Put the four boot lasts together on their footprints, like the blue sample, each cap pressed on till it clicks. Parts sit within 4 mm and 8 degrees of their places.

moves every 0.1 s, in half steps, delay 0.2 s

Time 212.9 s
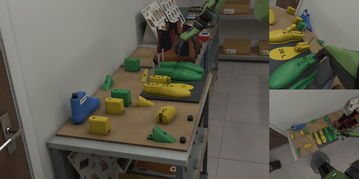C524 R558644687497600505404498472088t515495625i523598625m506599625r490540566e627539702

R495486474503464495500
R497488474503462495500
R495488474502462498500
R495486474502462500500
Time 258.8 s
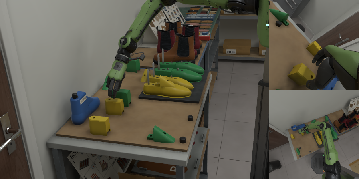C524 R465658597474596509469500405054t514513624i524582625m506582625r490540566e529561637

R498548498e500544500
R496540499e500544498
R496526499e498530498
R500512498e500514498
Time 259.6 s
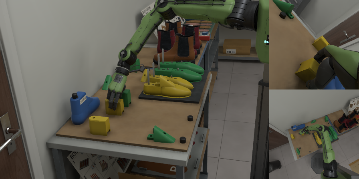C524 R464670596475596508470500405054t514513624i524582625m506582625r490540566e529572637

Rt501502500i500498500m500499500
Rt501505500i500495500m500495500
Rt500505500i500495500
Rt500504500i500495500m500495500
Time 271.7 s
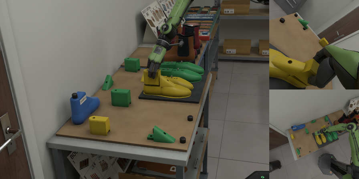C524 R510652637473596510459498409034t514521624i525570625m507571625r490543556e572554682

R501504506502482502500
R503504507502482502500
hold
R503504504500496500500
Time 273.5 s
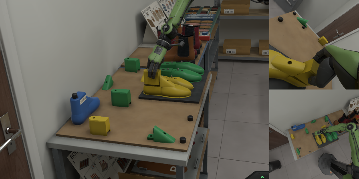C524 R510652637473596512456499410034t513521624i525570625m508571625r490543556e572553682

R499504504500484500500
R501504506500484502500
hold
hold
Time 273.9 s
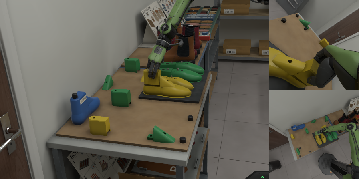C524 R510652637472595510464499407034t516521624i524571625m507571625r490543556e572554682

hold
R501506504500494500500
R503506506502488500500
Rt505544480i498476492
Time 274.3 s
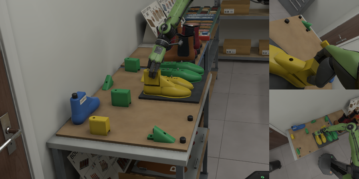C524 R510652637471595510467499406034t517522624i524571625m507571625r490543556e572554682

hold
hold
hold
R503508504
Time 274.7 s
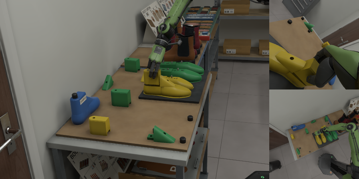C524 R510652637470595509471500404034t518522624i524572625m507571625r490543556e572554682

R500510502e503514504
R502514502e502518502
R502512502t503544480e500516502
R500506500500500500500e500508500
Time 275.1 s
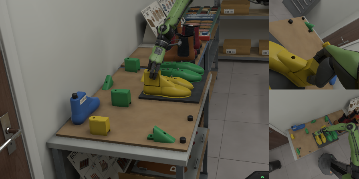C524 R511654638470595509472500404034t518522624i525572625m507571625r490543556e573556683

R500504502
hold
hold
R500506502t503541484i497479494m498480492
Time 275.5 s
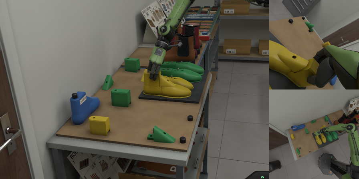C524 R511655638470595508472500404034t517522624i525571625m507571625r490543556e573556683

Rt501520495i498490498m499490497
Rt501500500i500501500m501500500
Rt501499500i501502500m501502500
Rt501498500i501503500m500503500
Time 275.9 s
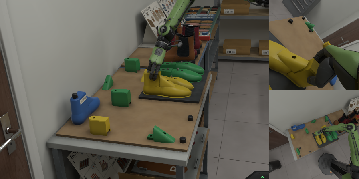C524 R511655638470595509472500404036t516521624i524572625m507572625r490543556e573557683

Rt500497500i500503500m500503500
Rt499491500i499509500m500509500r500499503
Rm500508500r500499505
Rt499496500i499504500m499504500r500499506
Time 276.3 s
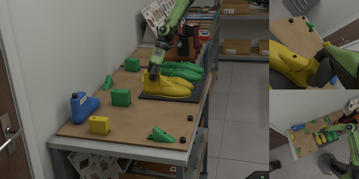C524 R510656638470595509472500404043t517518624i525576625m507576625r490543556e573557683

Rt499500500r500499506
Rr500499505
Ri500499500
hold
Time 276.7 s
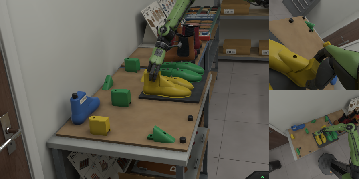C524 R511656638470595509472500404055t516512624i524582625m506582625r490541563e573557683

Rr500500501
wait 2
R500492500e500494502
R502478500e500478502
R502462500e500464500
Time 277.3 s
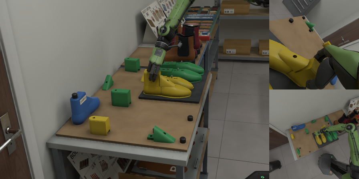C524 R510655638470595509472500404054t515512624i524581625m506582625r490540566e573556683

R502450500e500456500
R502448500e500454500
R502454500e500456502
R502466502e500466502
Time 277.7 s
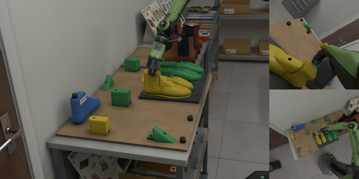C524 R510646638470595508472500404054t515512624i524581625m506582625r490540566e573548683

hold
hold
hold
hold
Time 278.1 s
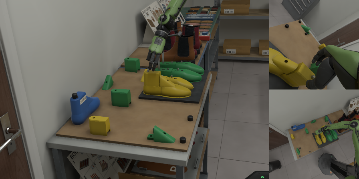C524 R511642638470595509472500404054t515512624i524581625m506582625r490540566e573543683

hold
B500500501
B500500509
B500500524
R499500496 B500500541
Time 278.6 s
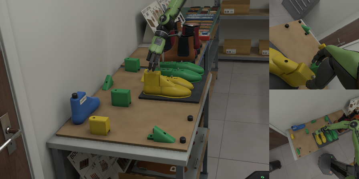C524 R511642638470595509472500404054t515512624i524581625m506582625r490540566e572543682

B500500554
R501498494 B500500564
R501498496 B500500571
B500500574
